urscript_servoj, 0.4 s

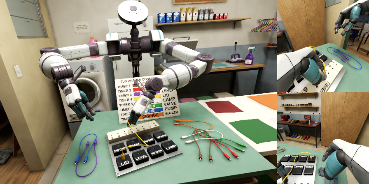R joints 106 63 -95 95 89 -37 42, 804 -296 207, 1 49 -87, 100 -1 1, 14, tips 22 34 153, 23 82 155, 9 54 93. L joints 91 32 -90 100 51 -41 75, 716 -119 86, -13 -48 -87, -96 27 -1, 0, tips 21 -44 152, 24 -70 154, 9 -56 79. Torso joints 509. Base. Camera 1442 -127 536, -93 8 -35, 11 99 -7
servoj([1.8562, 1.1019, -1.6528, 1.6557, 1.5478, -0.6446, 0.7357]) # right
rq_move(225) # right
set_thumb([0.022, 0.034, 0.153]) # right
set_index([0.023, 0.082, 0.155]) # right
set_middle([0.009, 0.054, 0.093]) # right
servoj([1.5933, 0.5571, -1.5759, 1.7507, 0.8816, -0.7117, 1.3112]) # left
rq_move(255) # left
set_thumb([0.021, -0.044, 0.152]) # left
set_index([0.024, -0.070, 0.154]) # left
set_middle([0.009, -0.056, 0.079]) # left
set_torso([0.509])
set_base([0.000, 0.000, 0.0000])

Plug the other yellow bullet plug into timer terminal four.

servoj([1.8017, 1.1991, -1.6618, 1.7271, 1.5651, -0.5989, 0.6828]) # right
servoj([1.5910, 0.5574, -1.5767, 1.7471, 0.8809, -0.7082, 1.3103]) # left
set_thumb([0.024, -0.062, 0.146]) # left
set_index([0.027, -0.052, 0.148]) # left
set_middle([0.009, -0.055, 0.079]) # left
set_base([0.000, 0.000, -0.0001])
